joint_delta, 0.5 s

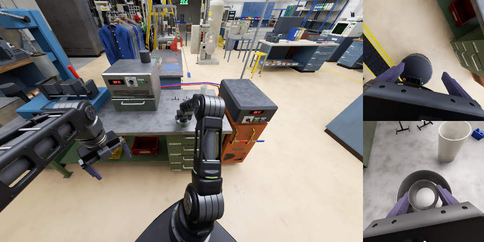R joints 34 26 -6 91 -34 19 26, 547 -624 49, 42 -36 -84, -66 -76 0, 75. L joints -68 23 -29 93 -5 80 41, 388 -50 255, 0 0 -100, 0 -100 0, 110. Torso joints 544. Camera 30 -62 709, 51 -53 -67, -72 -69 0

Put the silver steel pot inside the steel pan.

R500500500501500500500510
